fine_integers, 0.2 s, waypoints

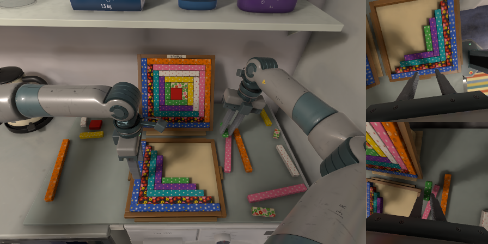R 667 -422 929, 1 22 -98, 1 -98 -22, 21. L 511 -121 927, 0 -1 -100, -100 -1 0, 55. Base. Camera 129 -243 1492, 72 -2 -70, -1 -100 2
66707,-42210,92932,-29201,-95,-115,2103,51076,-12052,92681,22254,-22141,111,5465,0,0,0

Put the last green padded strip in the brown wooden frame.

58752,-38120,92932,-29134,-112,113,1019,55166,-4097,92681,22249,-22142,12,5465,8,-20,-6
